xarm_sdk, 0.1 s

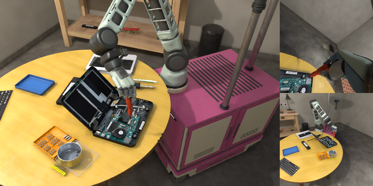R 693 282 958, 3 12 -99, -28 95 11, 3, tips 14 33 104, 16 62 108, 5 34 54, -8 32 49, -18 32 45. Camera 917 862 1523, -32 -68 -66, -91 42 0
arm.set_servo_cartesian([692.6, 281.6, 957.8, 173.9, 3.5, -163.8])
arm.set_gripper_position(30)
arm.move_thumb(13.6, 32.7, 104.0)
arm.move_index(16.0, 61.8, 107.9)
arm.move_middle(4.9, 34.3, 53.9)
arm.move_ring(-8.1, 31.8, 49.4)
arm.move_little(-17.6, 32.0, 45.4)

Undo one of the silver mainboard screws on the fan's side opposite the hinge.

arm.set_servo_cartesian([689.4, 280.5, 957.0, 173.9, 3.4, -188.3])
arm.set_gripper_position(0)
arm.move_thumb(14.8, 44.8, 99.5)
arm.move_index(16.2, 47.7, 105.5)
arm.move_ring(-8.3, 31.7, 49.7)
arm.move_little(-17.1, 32.0, 45.4)
